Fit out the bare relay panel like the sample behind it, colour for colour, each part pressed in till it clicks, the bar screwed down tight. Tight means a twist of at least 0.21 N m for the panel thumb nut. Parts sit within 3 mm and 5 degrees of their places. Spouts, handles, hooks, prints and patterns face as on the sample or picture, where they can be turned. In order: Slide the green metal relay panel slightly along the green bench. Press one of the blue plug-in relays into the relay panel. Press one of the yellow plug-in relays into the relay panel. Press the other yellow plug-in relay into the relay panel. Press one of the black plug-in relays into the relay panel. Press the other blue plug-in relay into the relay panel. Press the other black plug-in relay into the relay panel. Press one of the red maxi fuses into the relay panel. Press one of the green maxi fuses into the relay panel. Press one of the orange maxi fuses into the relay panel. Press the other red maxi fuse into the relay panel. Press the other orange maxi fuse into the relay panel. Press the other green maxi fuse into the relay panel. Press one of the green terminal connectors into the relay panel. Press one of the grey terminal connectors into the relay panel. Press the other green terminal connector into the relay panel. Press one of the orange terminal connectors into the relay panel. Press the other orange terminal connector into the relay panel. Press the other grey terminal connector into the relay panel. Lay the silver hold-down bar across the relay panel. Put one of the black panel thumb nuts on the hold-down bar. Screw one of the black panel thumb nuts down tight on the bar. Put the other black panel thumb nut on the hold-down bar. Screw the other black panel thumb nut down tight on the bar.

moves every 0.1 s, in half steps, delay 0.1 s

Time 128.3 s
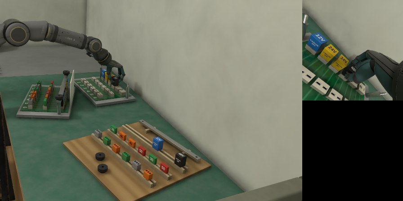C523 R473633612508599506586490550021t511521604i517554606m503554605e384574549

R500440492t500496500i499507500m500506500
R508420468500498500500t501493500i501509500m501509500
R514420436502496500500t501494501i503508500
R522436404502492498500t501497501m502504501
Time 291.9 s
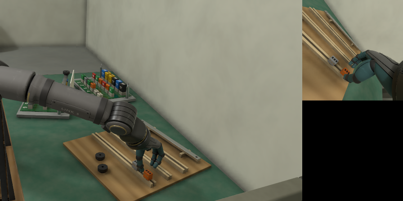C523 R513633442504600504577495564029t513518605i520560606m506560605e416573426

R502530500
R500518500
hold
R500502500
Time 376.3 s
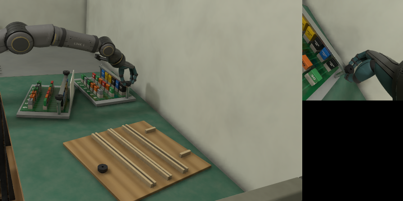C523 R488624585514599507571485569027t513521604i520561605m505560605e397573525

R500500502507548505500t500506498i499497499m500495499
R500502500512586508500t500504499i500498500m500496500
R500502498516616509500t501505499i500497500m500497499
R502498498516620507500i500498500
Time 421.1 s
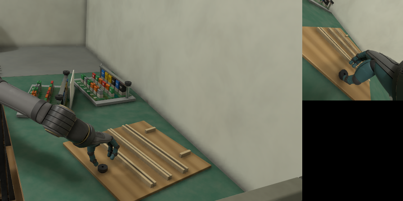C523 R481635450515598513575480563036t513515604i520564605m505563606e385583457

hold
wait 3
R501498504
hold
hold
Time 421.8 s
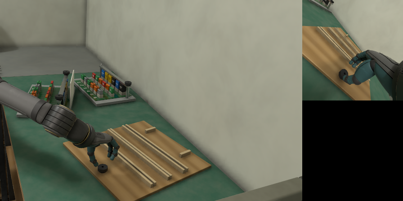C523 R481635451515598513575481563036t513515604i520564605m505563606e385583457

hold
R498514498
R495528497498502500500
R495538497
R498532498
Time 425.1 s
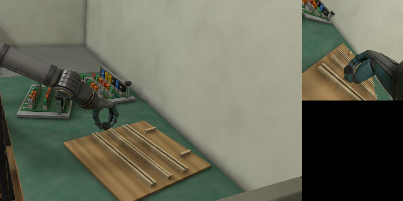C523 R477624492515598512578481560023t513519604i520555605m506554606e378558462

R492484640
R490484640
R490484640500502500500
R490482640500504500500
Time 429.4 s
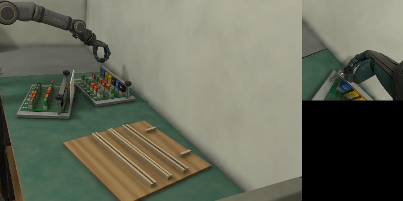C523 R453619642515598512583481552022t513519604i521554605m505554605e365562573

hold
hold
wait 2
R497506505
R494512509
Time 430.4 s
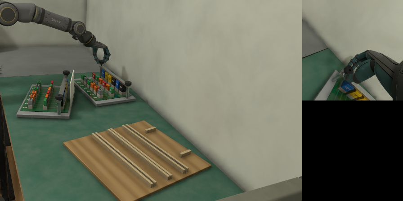C523 R452622644515598512583481552022t512519605i521554605m505554605e365563574

hold
hold
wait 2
R500502498
R500506498t500509498i499497499m500495498
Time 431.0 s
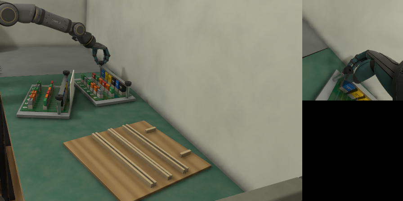C523 R452623644515598512583481552022t512519605i521554605m505554605e365563574

Rt500503500i500499500m500498500
R502504500t500499500i500501500m500501500
Rt500498500i500501500m500501500
Rt500498500i500502500m500502500
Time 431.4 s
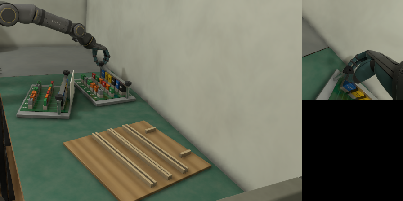C523 R452624644515598512583481552025t512518605i521556606m505555606e365564574

Rt500498500i500502500m500502500
Rt501495500i500507500m500507500
Rm500507500
Rt500499500i499505500
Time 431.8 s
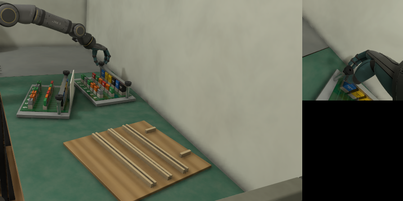C523 R452624644515598512583481552035t513514605i521562606m505561606e365564574

Rt500501500
hold
R500496500503500495500
R498492502508498490500
R499488506512498488500
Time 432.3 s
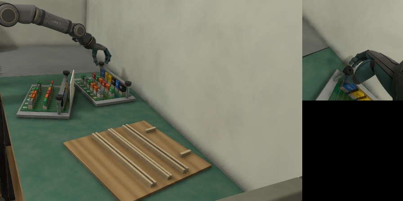C523 R452623644516598513583479552036t513514605i520563606m505563606e365563574

R499490506512498488500
R504492509
R504496511t500502500
R507498513
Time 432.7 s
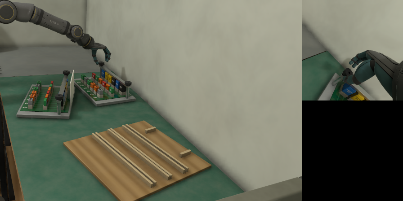C523 R452622646522596519581471551039t512512605i520563606m505563606e364561574

R507498513t501504499
R507500513t501505499
R507500513t501507499
R508500511t500508499
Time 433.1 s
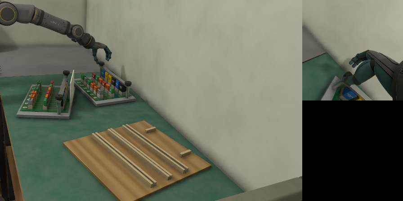C523 R453622648522596519581471551040t513511605i520563606m505563606e364564576

R512498508t500508499
R515498505t499508499
R519500502t498508499
R518500501t497508500
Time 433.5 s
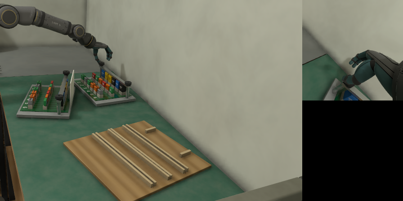C523 R454622650522596519581471551037t515514604i520563606m505563606e366567576

R518500501
R518498499t495505500
R518500497
R515500491t494500500
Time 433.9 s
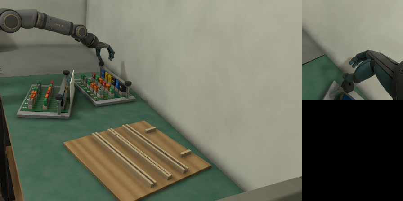C523 R457622651522596519581471551030t515521604i520563606m505563606e367571577

R514502487t495498500
R511502484t495495500
R509502484t497494500
R507502484t497492500
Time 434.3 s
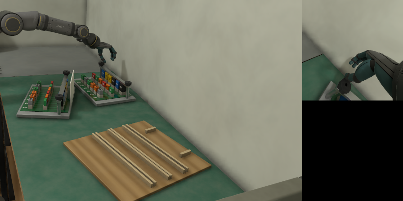C523 R459622650522596519581471551028t512523604i520563606m505563606e369572576

R509502482t497490500
R507502482t497489501
R503502483t497487501
R497502484t497487501
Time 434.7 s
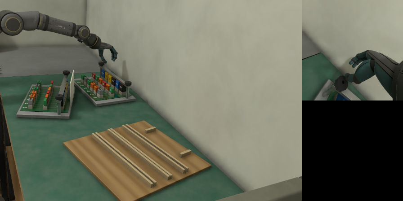C523 R460621647523596519581471551030t512521603i520563606m505563606e369571574

R493504485t498486501
R489504486t500486501
R488504488t502486501
R488502488t504489500
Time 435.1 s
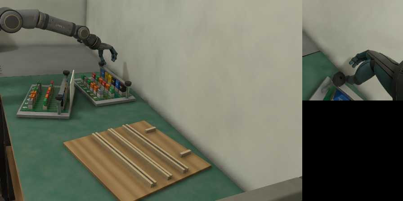C523 R459621645523596519581471551037t508514604i520563606m505563606e368567573

R488502490t505492500
R488500492t506496500
R485500497t506500501
R485500499t505503501
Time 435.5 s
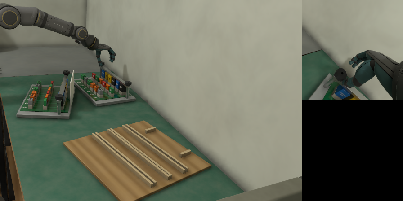C523 R457622644522596519581471552045t511505604i520563606m505563606e367564573

R486498501t503505500
R486498501t502506500
R486500503t502507500
R487498505t502507500
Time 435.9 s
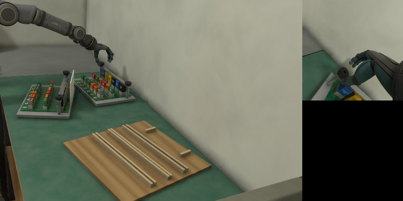C523 R455622644522596519581471552042t513509605i520563606m505563606e365562573

R490498510t503507500
R492498514t503507500
R495498515t503507499
R497498515t503508499
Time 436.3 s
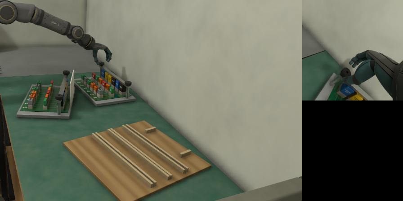C523 R453622645522596519581471552040t512511605i520563606m505563606e364562574

R499498515t503509499
R501498516
R505498513t502509499
R510498512t501509499
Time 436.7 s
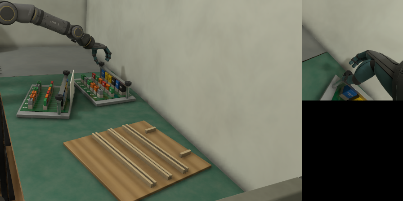C523 R452622648522596519581471552038t515513605i520563606m505563606e364563576

R514500508t500508499
R516498509t498507499
R516500507
R514498508t496505499
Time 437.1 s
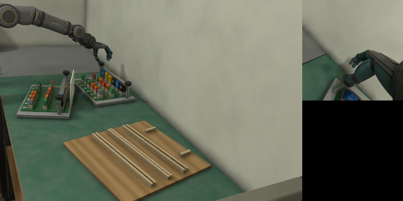C523 R454622650522596519581471552033t517517604i520563606m505563606e365567577

R515500503
R516498497t495502500
R517500493t495500500
R517500491t495497501
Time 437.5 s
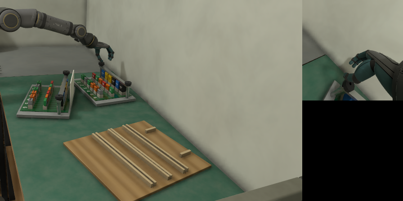C523 R456622651522596519581471551029t515522604i520563606m505563606e367570577

R515502491t495495501
R516502489t495494501
R516504489t495493500
R516504487t494492500
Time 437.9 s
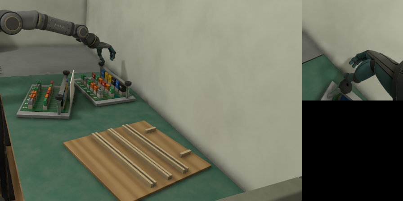C523 R458622650522596519581471551029t514521604i520563606m505563606e368572576

R510504486t494491500
R505504483t495490500
R500504480t495489500
R500504480t496487501
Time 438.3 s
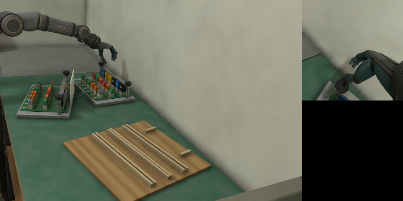C523 R460622649523596519581471551030t512521603i520563606m505563606e369572575

R500498498500500500500t497486501
R499502504t499485501
Rt501485501
Rt504487501
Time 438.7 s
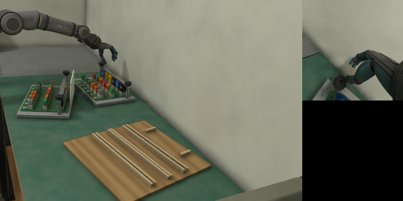C523 R460621648523595519581470551034t507517604i520563606m505563606e369572575

Rt505487501
Rt507487501
Rt508487501
R500504500t509486501
R504498499t510486500
R511492496t510486500
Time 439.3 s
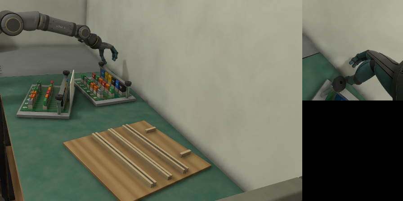C523 R461621648523595519580470552036t509515604i520563606m505563606e370573575

R519488494t510488500
R519486492t509490500
Rt507493500
R505502495t504498500
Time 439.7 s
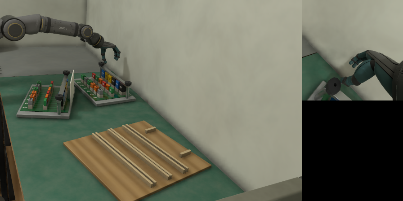C523 R464619647523596519581471552046t518505605i520563606m505563606e371577574

R502520498t501501500
R500524500t499503500
R500520500t498504500
Rt498504500
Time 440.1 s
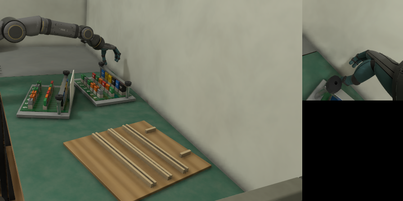C523 R464622647523596519581471551042t517509605i520563606m505563606e372578574

Rt498504500
Rt497504500
Rt497504500
R498498498
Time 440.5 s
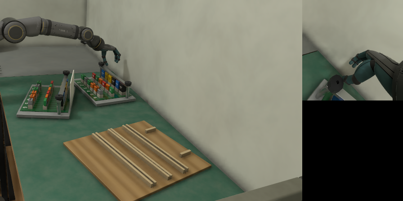C523 R464623647523596519581471551037t514513605i520563606m505563606e372579574

R493496497
R489496494
R487494494
R486494492498500500500
